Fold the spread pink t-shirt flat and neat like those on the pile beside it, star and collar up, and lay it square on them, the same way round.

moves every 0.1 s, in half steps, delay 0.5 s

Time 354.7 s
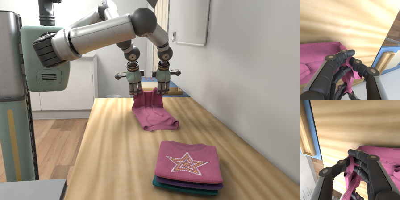C515 R519574566496592540522539411001t500494642i523504644m500513647r477507644e495488469 L483574557504591541478460589000t500505644i523503644m500487648r477501644e444468579

R498498503 L498500503
L497500505
R498498503
hold
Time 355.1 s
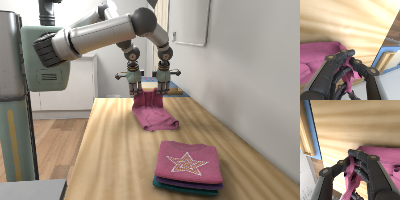C515 R519574566496592539522539411001t500494642i523504644m500513647r477507644e495488469 L483574558504591541478461589001t500505644i523503644m500487648r477501644e444468579

hold
hold
B499494500
B498483500
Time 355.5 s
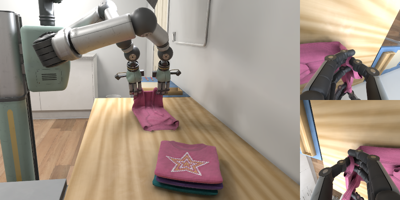C515 R519574567496592539522539411001t500494642i523504644m500513647r477507644e495488470 L483574558504591541478461589001t500505644i523503644m500487648r477501644e444468580

B496469500
L501498491502500501500 B494457500
B493448500
B492443500
B492442500
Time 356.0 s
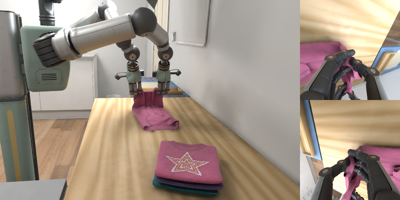C515 R519574565496592539522539410001t500494642i523504644m500513647r477507644e495488467 L484574556504591541478461589001t500505644i523503644m500487648r477501644e445468577

B492444500
L496498502 B494451500
B495460500
B496471500
